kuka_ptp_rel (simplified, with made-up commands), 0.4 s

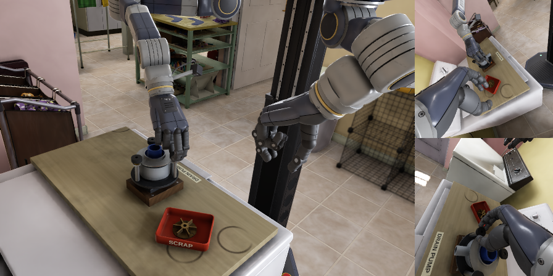R joints 22 87 -104 87 93 -40 -8, 478 44 144, 0 -1 -100, 32 95 -1, 18, tips 15 31 124, 23 64 125, 6 64 125, -10 40 59, -21 39 54. L joints 62 86 -74 68 118 -97 -78, 483 325 273, 0 0 -100, 0 100 0, 29, tips 15 -24 124, 24 -69 125, 6 -69 125, -10 -40 66, -21 -40 59. Torso joints 729. Base. Camera 913 550 567, -64 -59 -49, -71 70 7

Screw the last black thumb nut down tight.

R: PTP_REL {A1 -1.35, A2 -5.16, A3 3.96, A4 8.88, A5 -36.92, A6 -14.12, A7 53.12}
R: GRIP(2.9)
R: SET_ring({ring_x 0.1, ring_y 0.8, ring_z -1.8})
R: SET_little({little_x -0.8, little_y 1.5, little_z -2.7})
L: PTP_REL {A1 0.08, A2 0.08, A3 -0.07, A4 0.07, A5 0.12, A6 0.04, A7 0.00}
L: GRIP(29.4)
